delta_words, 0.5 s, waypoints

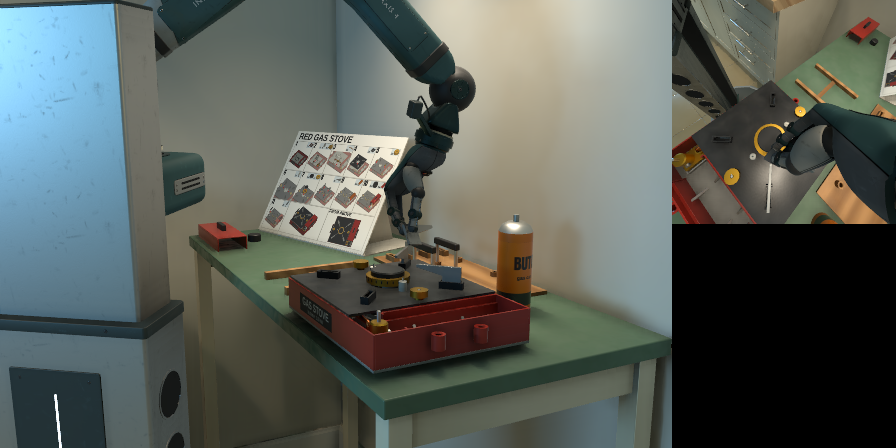R 115 224 1112, 3 82 -57, -61 46 64, 0, tips 15 39 124, 23 52 125, 4 54 125. Base. Camera 383, 0 19 98, 100 1 0

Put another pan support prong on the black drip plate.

R left 63 down 14 near 89 tipaway 18 ccw 21 tipleft 20t504522490i497486493m501491495 B500500500
